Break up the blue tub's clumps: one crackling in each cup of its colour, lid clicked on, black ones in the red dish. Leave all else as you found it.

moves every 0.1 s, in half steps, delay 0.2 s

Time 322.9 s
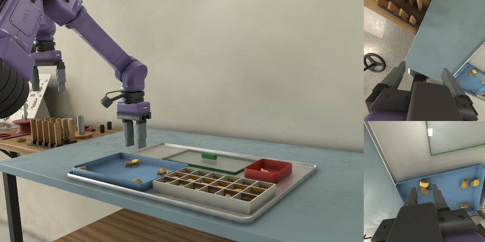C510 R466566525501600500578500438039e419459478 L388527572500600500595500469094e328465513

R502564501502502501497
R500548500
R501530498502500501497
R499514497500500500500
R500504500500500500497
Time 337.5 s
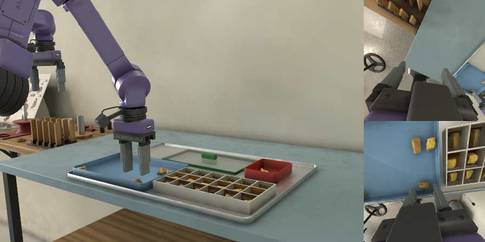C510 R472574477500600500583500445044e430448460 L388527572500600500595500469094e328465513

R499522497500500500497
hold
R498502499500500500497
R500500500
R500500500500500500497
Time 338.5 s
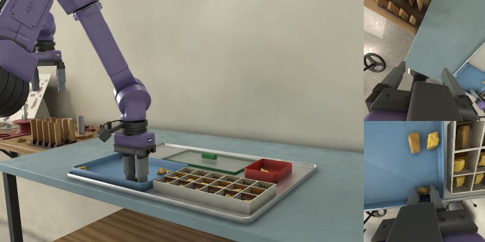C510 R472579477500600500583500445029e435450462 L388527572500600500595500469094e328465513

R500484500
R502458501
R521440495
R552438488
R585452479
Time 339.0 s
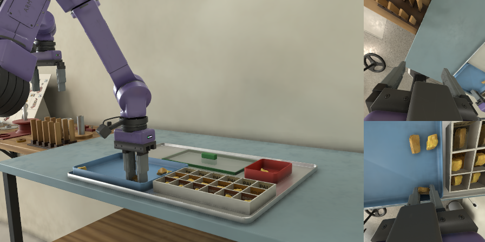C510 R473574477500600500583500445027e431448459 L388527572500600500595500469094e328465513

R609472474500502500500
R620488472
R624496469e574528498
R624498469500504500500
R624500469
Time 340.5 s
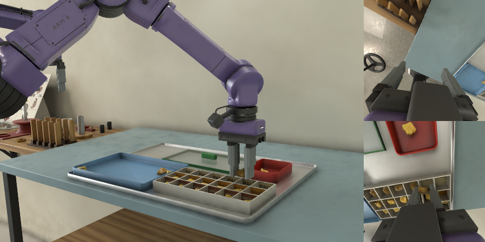C510 R537571461499600500581501442027e468468451 L388527572500600500595500469094e328465513

hold
hold
R500508500
R500512500500500500508
R498512499
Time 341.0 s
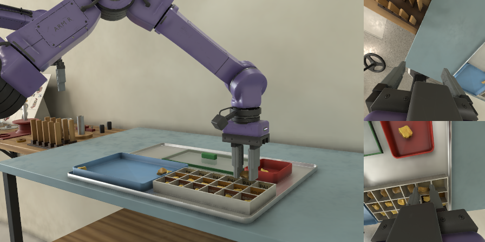C510 R537571461500600500581500442027e469468451 L388527572500600500595500469094e328465513

hold
hold
R497498501500498500500
R488480508500486500500
R475460520500470500500
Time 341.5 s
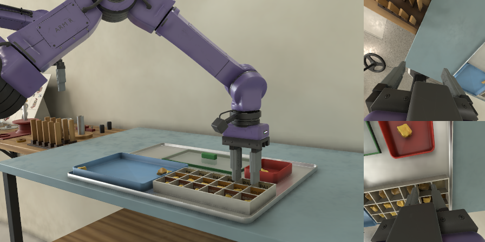C510 R537572461500600500581500442035e469469451 L388527572500600500595500469094e328465513

R455456532500458500500e461460506
R440466543500452500500e455458511
R431482551500450500500e456462513
R428492554500450500503e460466510
R428496554500450500500e463470507
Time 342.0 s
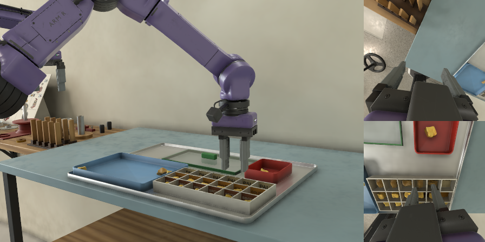C510 R529566468500600500594500465035e462462452 L388527572500600500595500469094e328465513

R426498553499450502500
R426498553499450502500
R425500555500450500503
R425500555500450500500
R425500555500450500500
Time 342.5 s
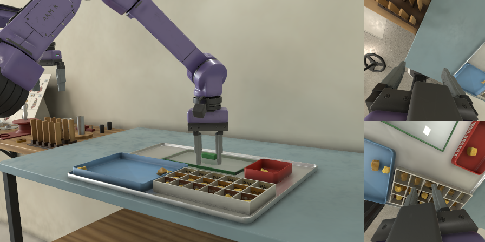C510 R514566479500600500600500499041e455456453 L388527572500600500595500469094e328465513

R426500553500450500500
R426500553500452500503
R425500555500452500500
R425500555499450502500
R425500555499450502500
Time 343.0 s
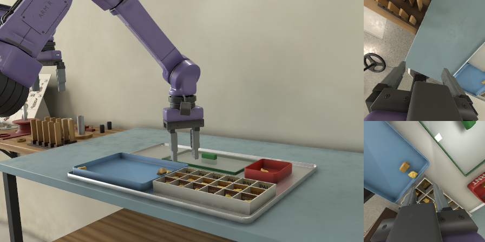C510 R499566490501600500594499533044e449453455 L388527572500600500595500469094e328465513

R429500550499452502500
R450498536502466501500
hold
hold
R497500501
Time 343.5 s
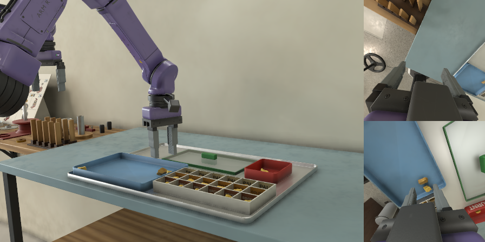C510 R487566499500600500581500559044e445452456 L388527572500600500595500469094e328465513

hold
hold
R500528500500490500500
R500554500500482500500
R501568498500482500500
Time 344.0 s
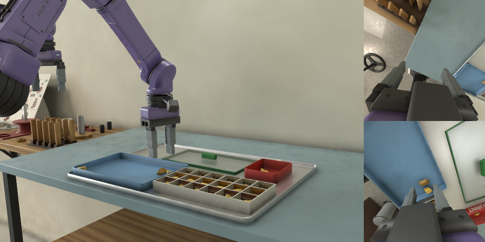C510 R487566499500600500580500560044e446452456 L388527572500600500595500469094e328465513

R500566500500488500497
R501548498500496500496
R498530499500500500497
R498514499500500500500
R498506499500500500497
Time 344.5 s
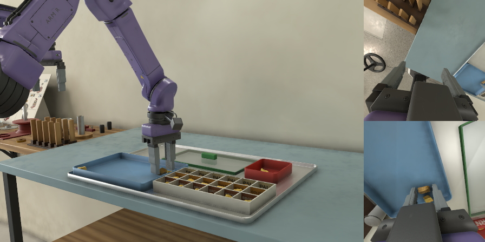C510 R487578499500600500575500566038e451457460 L388527572500600500595500469094e328465513

hold
R500500500500500500497
R500498500
R500498500500500500497
hold
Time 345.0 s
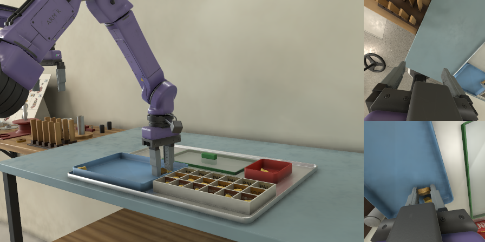C510 R487579499500600500575500566032e452458461 L388527572500600500595500469094e328465513

R500500500500500500497
hold
R500496500
R500472500
R506448496e478474479
R533436476500498500500
R564442452500494500500
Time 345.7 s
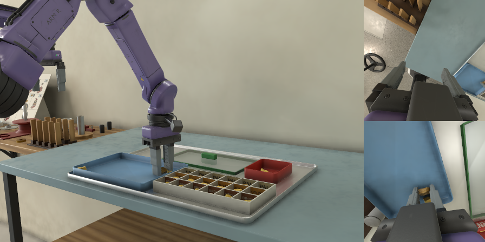C510 R487577499500600500575500566029e450456459 L388527572500600500595500469094e328465513

R591462432500492500500
R606480421500490500500
R612494417500488500500
R614498417500486500500
R612500417498486499500
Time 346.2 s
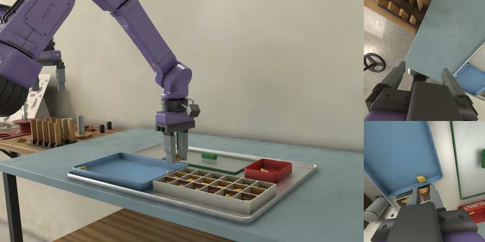C510 R501568488500600500572500569029e456455448 L388527572500600500595500469094e328465513

R612500415498486499500
R612500415498488499500
R614500416499488497500
R614502416501488498500e549548463
R611506419501488498500e545552479
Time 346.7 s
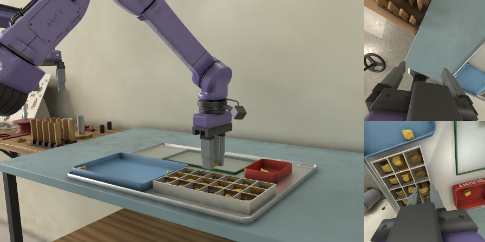C510 R524567471499600500565500576029e468462437 L388527572500600500595500469094e328465513

R597514428500490500500e541554488
R576520442498492499500
R548518465
R524510482
hold
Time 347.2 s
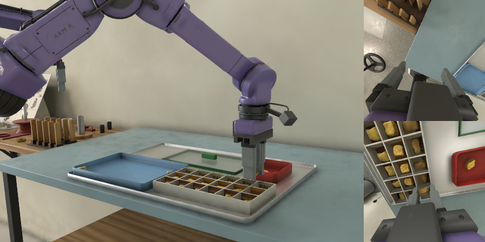C510 R542569457499600500560500580029e475471433 L388527572500600500595500469094e328465513

hold
hold
hold
R499508502
R501512503501500498508
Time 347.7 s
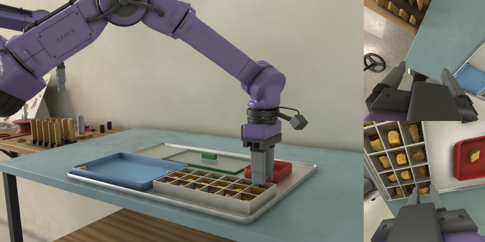C510 R545571455500600500559500581029e477473433 L388527572500600500595500469094e328465513

R499512502
hold
hold
R497496501500498500500
R485478511
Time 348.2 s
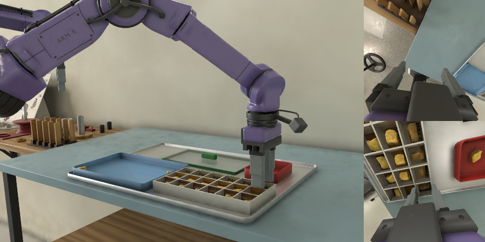C510 R546572455500600500559500581037e477474433 L388527572500600500595500469094e328465513

R467458524500496500500
R440456545500496500500
R414466561500494500497
R397482572499492502497
R391494578499492502500
